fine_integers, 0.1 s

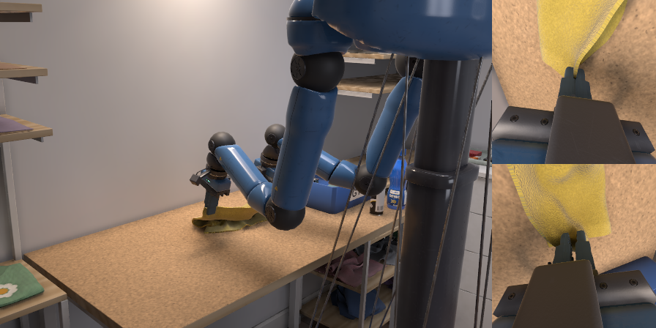R 520 -79 77, 27 0 -96, 96 0 27, 10. L 527 142 79, 27 -2 -96, -96 8 -27, 4. Base. Camera -602 1085 615, 69 -67 -26, -69 -72 1
52027,-7862,7672,20774,20675,2824,1036,52705,14171,7909,-19924,21607,-2914,360,0,0,0

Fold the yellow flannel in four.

52488,-8351,8387,20694,20599,2936,743,53059,14287,8819,-19988,21298,-3110,415,-7,-4,-3
